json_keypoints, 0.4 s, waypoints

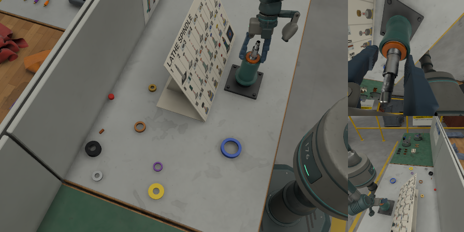R 274 -396 183, -4 39 -92, -98 16 11, 62. Base. Camera 591 341 1116, 1 -46 -89, -100 -2 1
{"arm": {"points": [279.6, -442.3, 293.6, 314.8, -402.4, 178.5, 234.1, -389.7, 187.6]}, "base": [0.0, 0.0, 0.000]}

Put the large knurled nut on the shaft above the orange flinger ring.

{"arm": {"points": [279.9, -449.0, 310.4, 315.1, -409.1, 195.2, 234.4, -396.4, 204.3]}, "base": [0.0, -1.1, 0.000]}
